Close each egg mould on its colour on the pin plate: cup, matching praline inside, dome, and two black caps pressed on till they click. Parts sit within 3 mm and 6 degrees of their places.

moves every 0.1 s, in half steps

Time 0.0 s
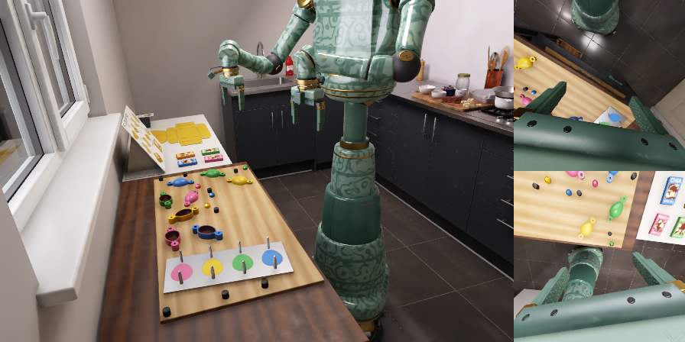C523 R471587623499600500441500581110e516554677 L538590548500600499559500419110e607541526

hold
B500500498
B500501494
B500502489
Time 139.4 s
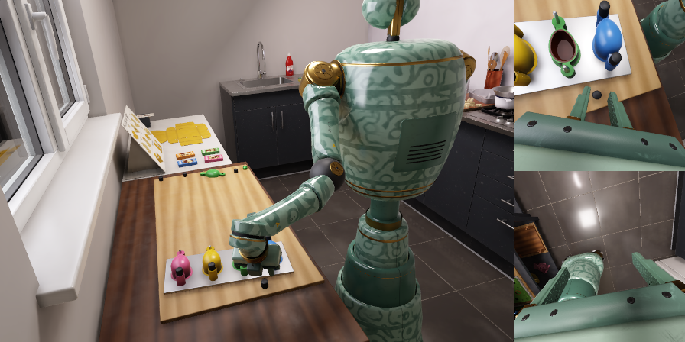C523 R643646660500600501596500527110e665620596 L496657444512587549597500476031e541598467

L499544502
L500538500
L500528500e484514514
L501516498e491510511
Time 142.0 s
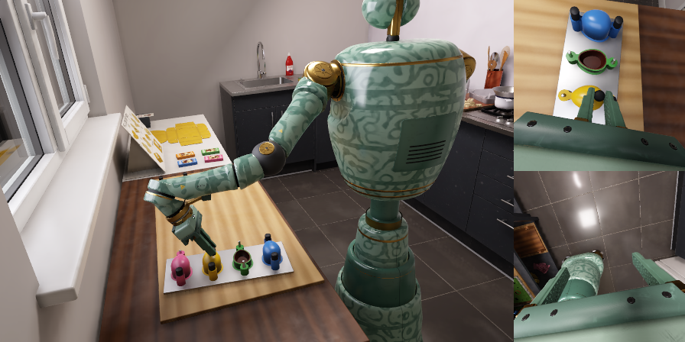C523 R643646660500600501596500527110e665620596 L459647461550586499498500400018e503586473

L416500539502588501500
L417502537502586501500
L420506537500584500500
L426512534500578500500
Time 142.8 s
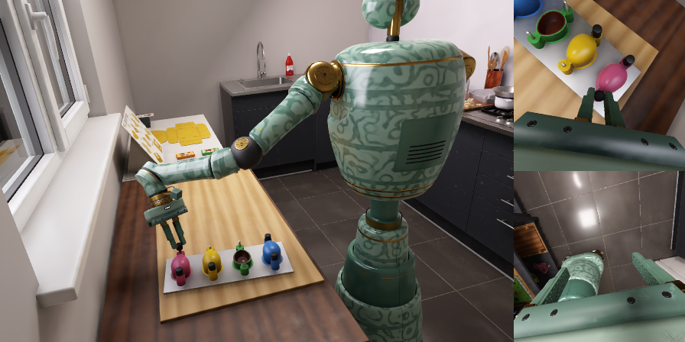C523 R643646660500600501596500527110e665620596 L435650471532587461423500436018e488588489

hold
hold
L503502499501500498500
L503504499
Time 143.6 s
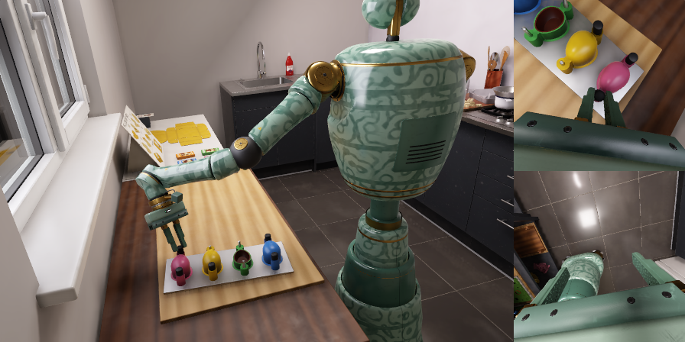C523 R643646660500600501596500527110e665620596 L435653471532587462423500436018e488588491

L500516500
L501516498
L503522499
L503526499502500501500
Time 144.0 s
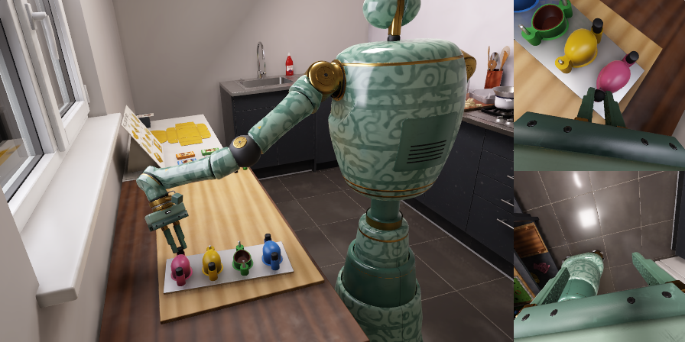C523 R643646660500600501596500527110e664620596 L435654471532586460423499436018e487588492

L503526499
hold
hold
hold
L503512499
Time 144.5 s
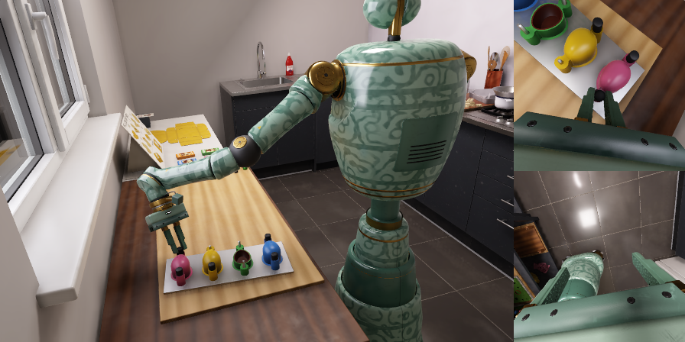C523 R643646660500600501596500527110e664620596 L435654471532586460423499437018e487588493

L502502501504498500510
L502500501503498499508
L503500499502500501500
hold
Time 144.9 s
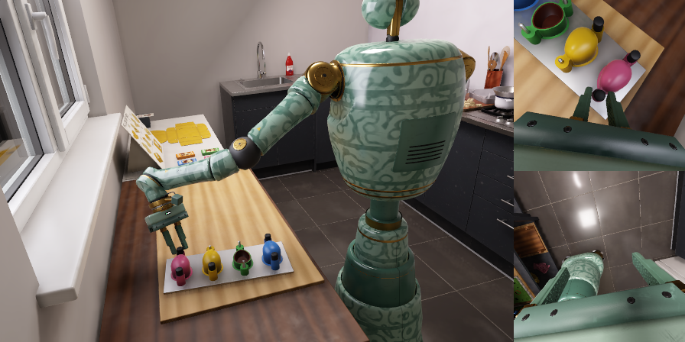C523 R643646660500600501596500527110e665620596 L435655472532586461423500436026e488589491

L500494500
L500482504500502500500
L504470517501506498500
L514468552501518498500
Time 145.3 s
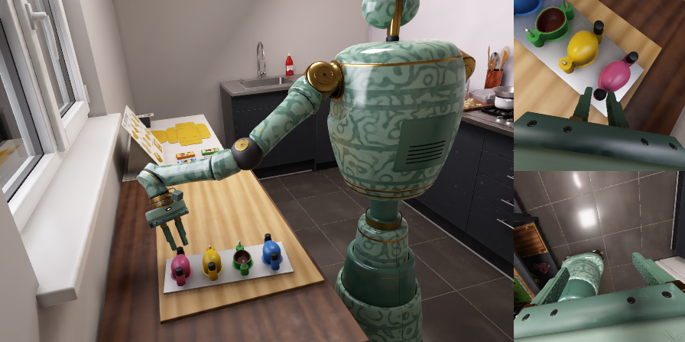C523 R643646660500600501596500527110e665620596 L435651473531587461422501438026e489589489

L524474589500532500503
L529486618500544500500e517502480
L532496636501552498505e491472485
L537502642502552497500e476472504
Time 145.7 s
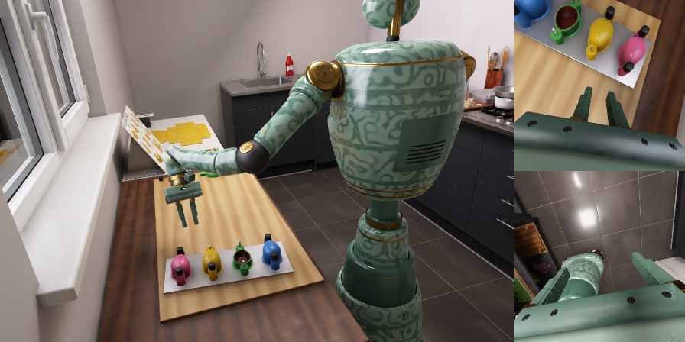C523 R643646660500600501596500527110e665620596 L441647498516587453406499466026e492589485

L540504642502552497506e471486527
L539502643502552497500e465494544
L536500644502552497500e461496558
L536500644502554497500e462502571
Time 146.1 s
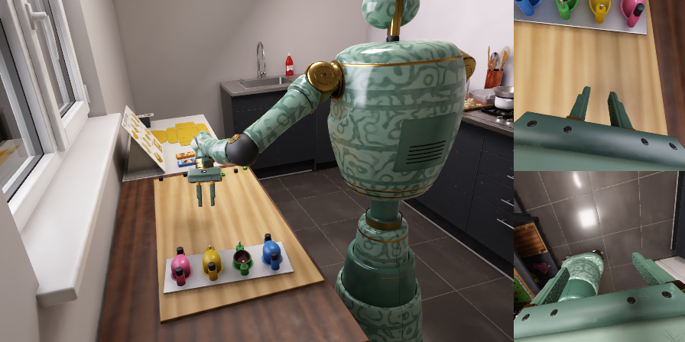C523 R643646660500600501596500527110e665620596 L449648529498586450400501506032e485586494

L536500644503554499503
L536500644503552499500
L535500643503552499500e485520597
L535500643504554498500e497526602
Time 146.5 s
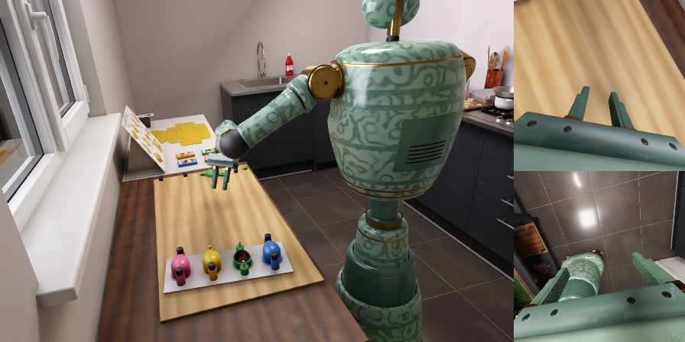C523 R643646660500600501596500527110e664620596 L456648560478586455411501545035e478589514

L535500643504554498500e506526603
L535500643503554499500e522536604
L535498643503554499503
L536498644503554499500
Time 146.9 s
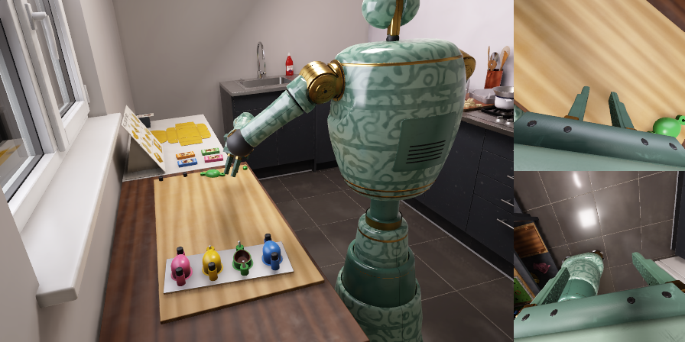C523 R643646660500600501596500527110e664620596 L464648592463587467436502577036e483597537

L536500644502554501500
L536500644502556501500
L536500641503554499500
L533510637503552499500
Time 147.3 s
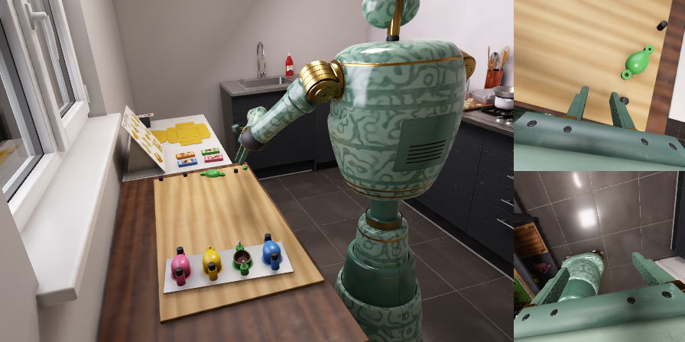C523 R643646660500600501596500527110e664620596 L471648623454587484471502596038e493600559

L529518625503548502500
L521518589503536502500
L511512550503522499500
L503506521
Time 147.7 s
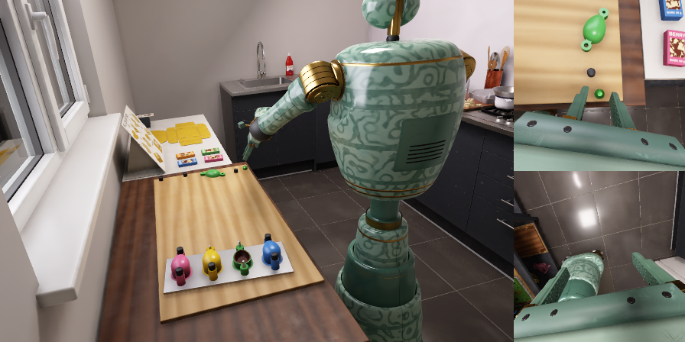C523 R643646660500600501596500527110e664620596 L476652643452588497497502600038e500596572

hold
hold
hold
L497512498502500504500
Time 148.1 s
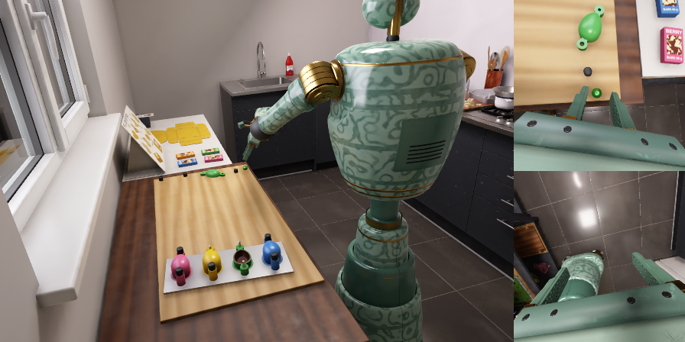C523 R643646660500600501596500527110e664620596 L476652644452588498498501600038e500596573

L495526497
L495534497501500503500
L497538498
L498534499
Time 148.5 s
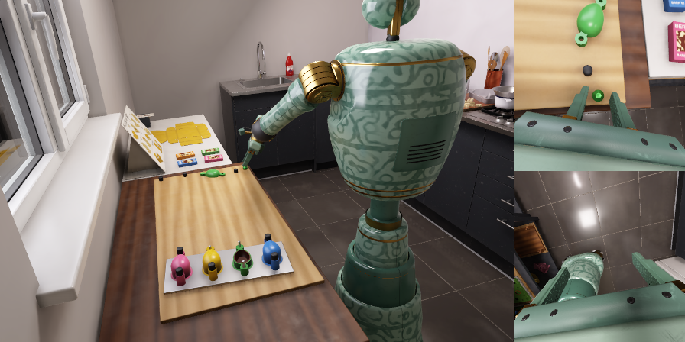C523 R643646660500600501596500527110e664620596 L475660643450586498498500600038e502597573

L500524500
L501514498
hold
hold
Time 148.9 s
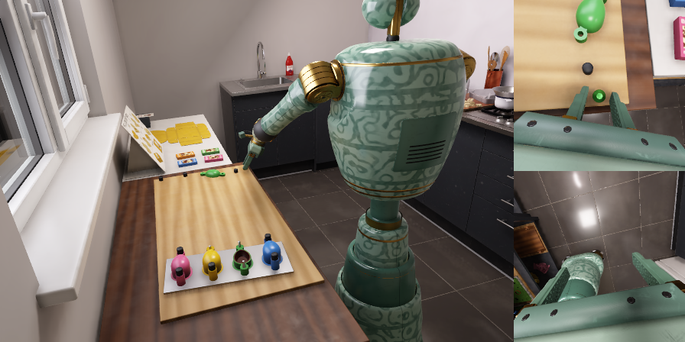C523 R643646660500600501596500527110e664620596 L475663643450586499498500600038e503598574

L500500500500500500480
hold
hold
hold
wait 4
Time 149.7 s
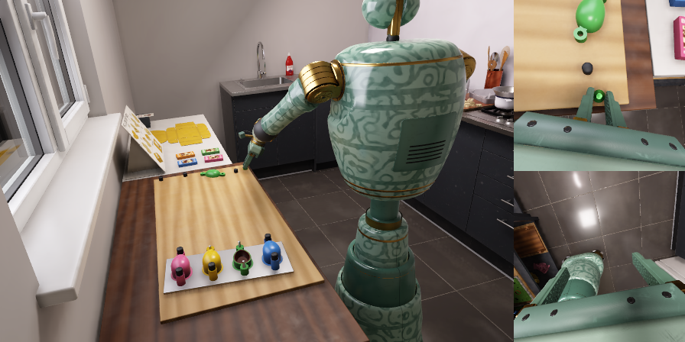C523 R643646660500600501596500527110e664620596 L475663643450586499498500600020e503598574

L499498497
hold
hold
hold
L502480501
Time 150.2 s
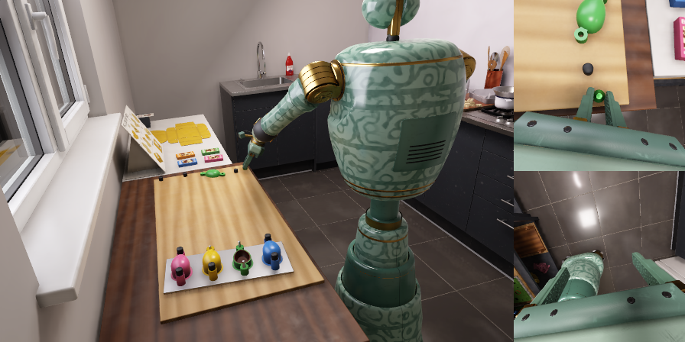C523 R643646660500600501596500527110e664620596 L475663643450586499498500600020e503598573

L504458498501498498500
L502432478501488498500
L500416452500476500500
L503438414500454500500
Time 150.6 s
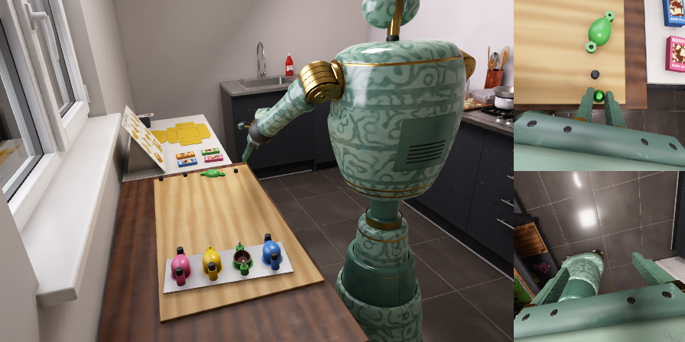C523 R643646660500600501596500527110e664620596 L475649638451587495489499599020e498598568

L503470383498436499500
L500490388497440501500
L501498406497448501500
L502500416499452502500e460488458
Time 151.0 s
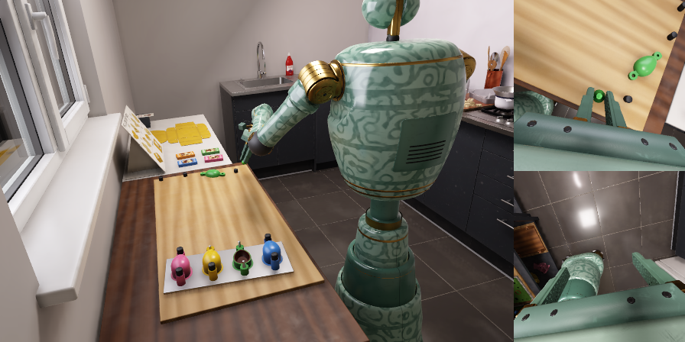C523 R643646660500600501596500527110e664620596 L476645617456587477452499588020e498606556

L501500401499446502500e403430448
L498500373496432500500e390400437
L500500355497422498500e405396425
L504500353497420498500e429408414
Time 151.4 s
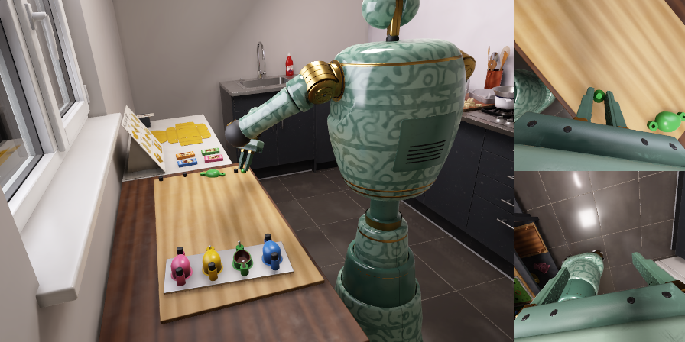C523 R643646660500600501596500527110e664620596 L477646590472587459415498553020e478588542

L506500357497422498500
L506500357498422499500
L504498356499422497500
L503498357499422497500
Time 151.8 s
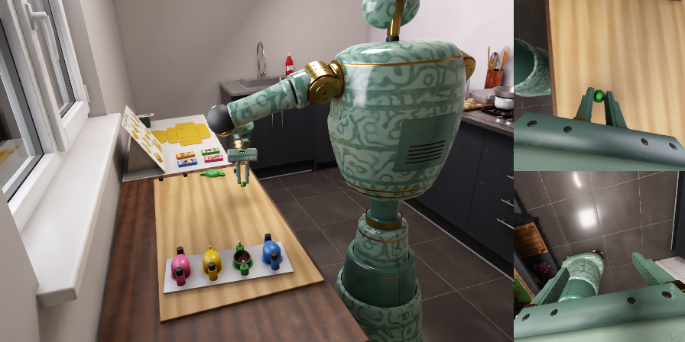C523 R643646660500600501596500527110e664620596 L478646562497587451400499504020e469569520

L504498360498422499500
L503496362498424499500
L503496362500424500500
L500496362500424500500e518400479
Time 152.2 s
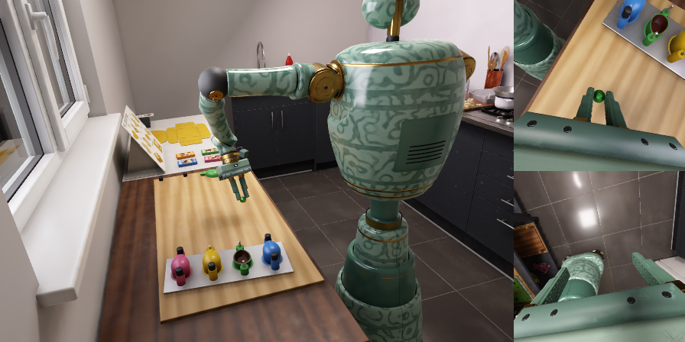C523 R643646660500600501596500527110e664620596 L480646531525586456414500449020e469539510

L498496361500424500500e521432471
L499498360499424502500
L499498383499438502500
L501498413499454502500
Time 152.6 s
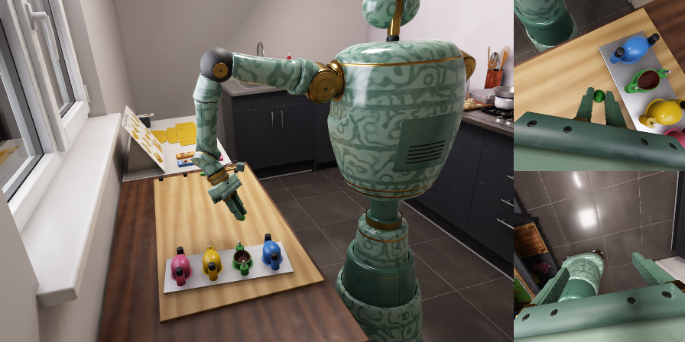C523 R643646660500600501596500527110e664620596 L480646499546587480459500409020e473529503

L502498430499462502500
L501498435500466500500e514504464
L500500433500466500500e524516437
L501506432498464499500e535524418
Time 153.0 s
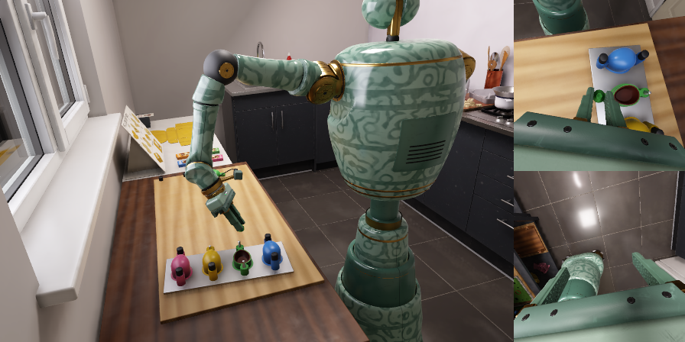C523 R643646660500600501596500527110e664620596 L480646484549587494487500401020e477530494

L505510429497464501500e543530414
L505512432499466502500e546534420
L504512446500472500500e539534439
L503512462500480500500e529530459
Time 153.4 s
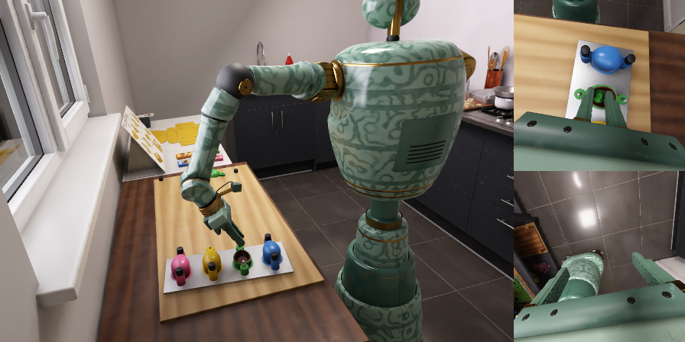C523 R643646660500600501596500527110e664619596 L481649469549587506513500401020e487537477

L500508481500488500500e515516481
Le503506495
hold
hold
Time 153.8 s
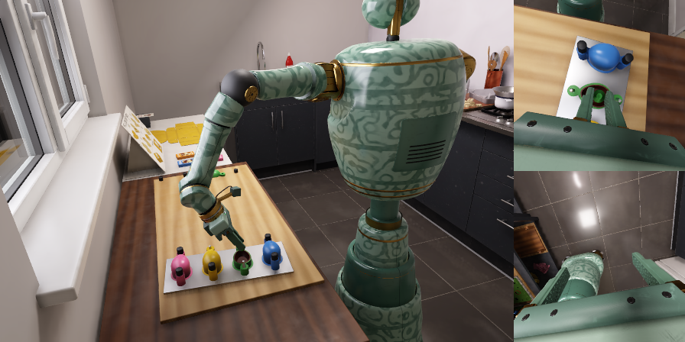C523 R643646660500600501596500527110e664619596 L481650467549587509518500402020e489539475

L500514500e515522481
L501528503e539542458
L499534502e546560454
L500536500e539562465
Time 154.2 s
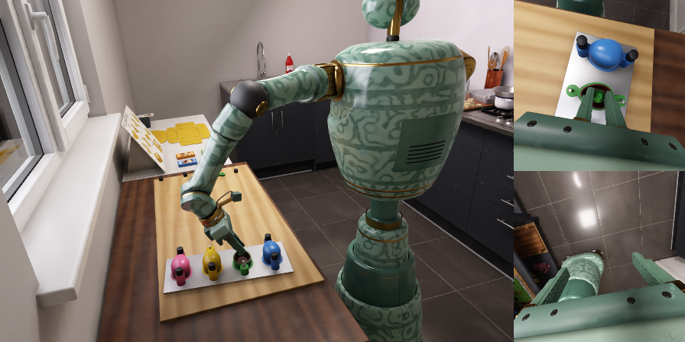C523 R643646660500600501596500527110e665620596 L481655467549587509518500402020e495548468

L500530500e527548479
L500522500e519534488
L500514500e515524491
L500506500e510514495
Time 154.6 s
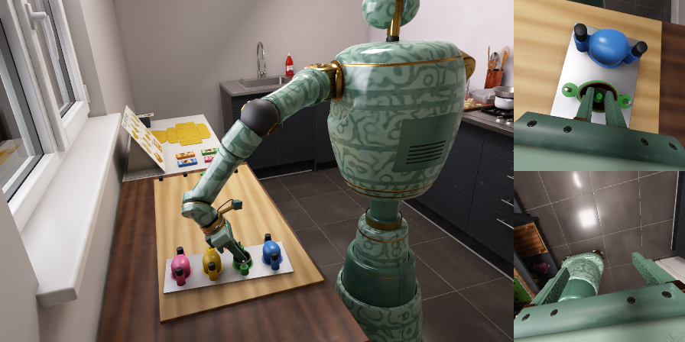C523 R643646660500600501596500527110e665620596 L481660467549587509518500402020e500557464

Le504504498
hold
hold
L500500500500500500505
Le507504497
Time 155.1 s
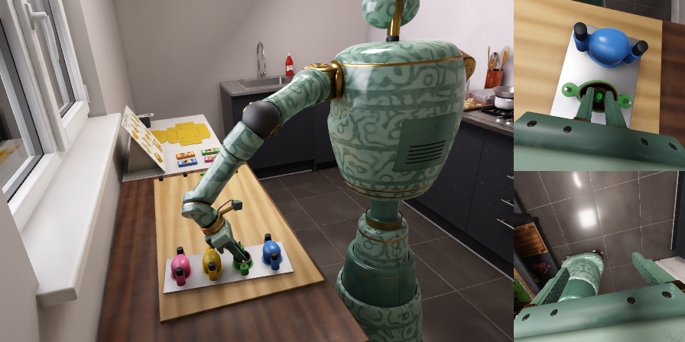C523 R643646660500600501596500527110e665620596 L481661467549587509518500402025e501557464

L500498500
hold
L502488501e509496494
L502470501e515484488
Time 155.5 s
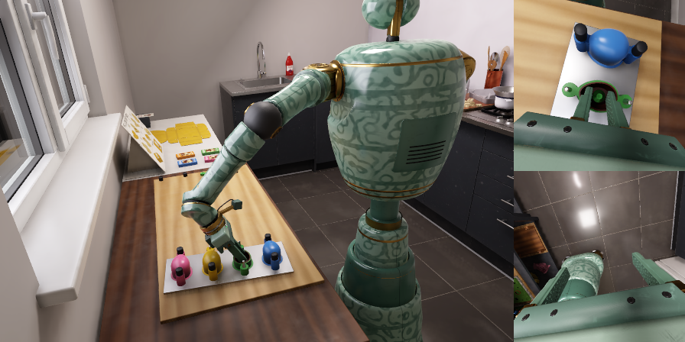C523 R643646660500600501596500527110e665620596 L481660467549587509518500402025e502557463

L500454512500498500500
L497442534500494500500
L495452571500486500503
L492478609500478500500
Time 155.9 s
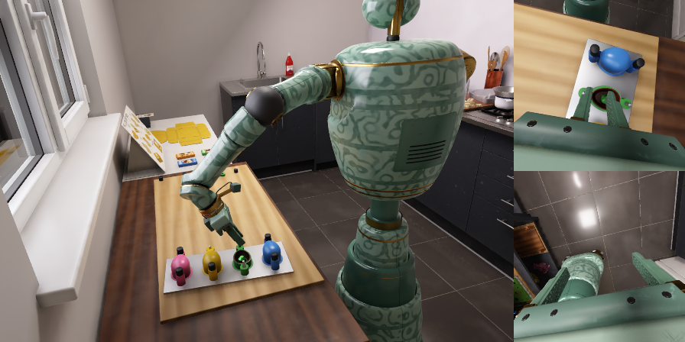C523 R643646660500600501596500527110e665619596 L481649475548587511523499403028e502547462

L490496636501474498500e465494525
L489500644501472498500e463500529
L488500646502470501500e456504536
L489500647502470501500e456506539
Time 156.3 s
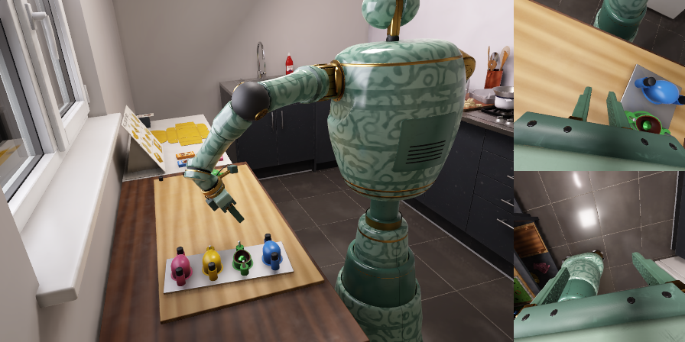C523 R643646660500600501596500527110e665620596 L478648502546587519540499408028e494546469

L488500646502472501503e451510547
L488500646502472501500e448512555
L488502646502470501504e449512562
L486502648502470501500e450514568
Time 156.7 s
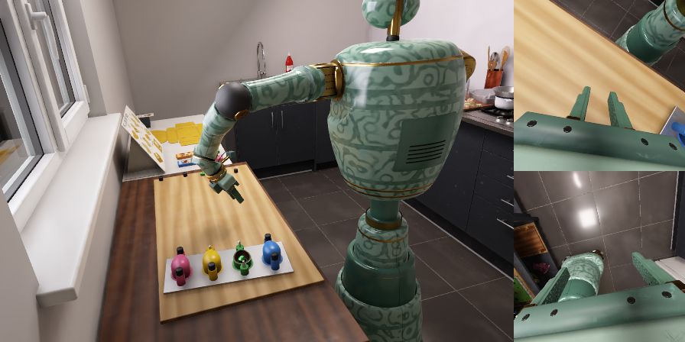C523 R643646660500600501596500527110e665619596 L475648539540587530561499421032e482548481

L486498648502470501500e452516579
L486498648502470501500e454514584
L488500649502470501500e459518590
L486500648502470501500
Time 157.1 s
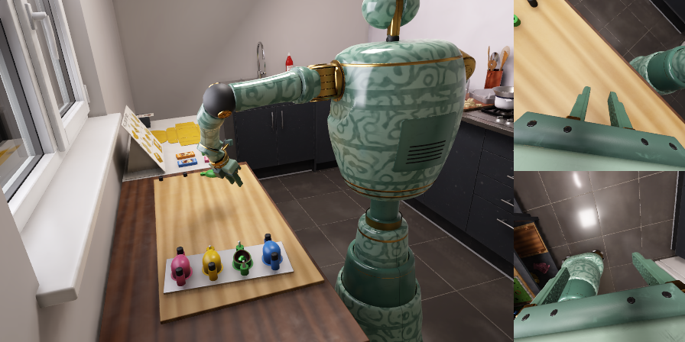C523 R643646660500600501596500527110e665620596 L472648567533587537575499434032e472552500

L486500645502472501500
L486500648502472501500
L485500650501470503500
L485500650501470503500e496514621
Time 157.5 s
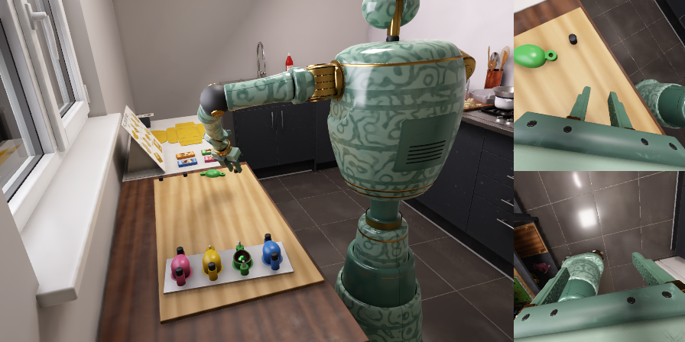C523 R643646660500600501596500527110e665620596 L469648603524587544589499454032e467556523

L487504643501472503500e507512623
L486514638501472503500e519518626
L486520612501476503500e525522602
L489516569501486503500e521518563
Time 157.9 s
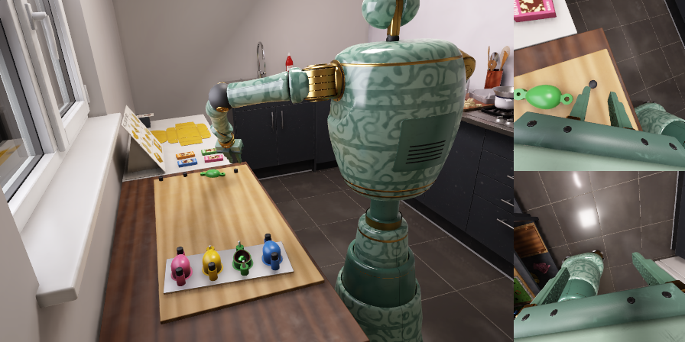C523 R643646660500600501596500527110e665620596 L467651632515587547596498473032e470561549

L493510533503492502500e512508536
L495504511e505502515
Le501500503
hold
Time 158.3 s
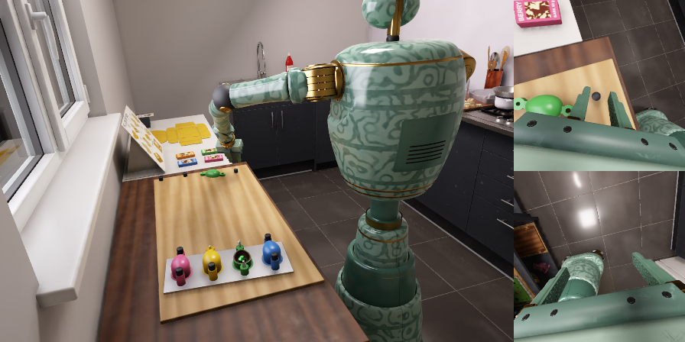C523 R643646660500600501596500527110e665620596 L466653637513586549597499476032e471562554

hold
hold
L498510496499500502500
L498524496
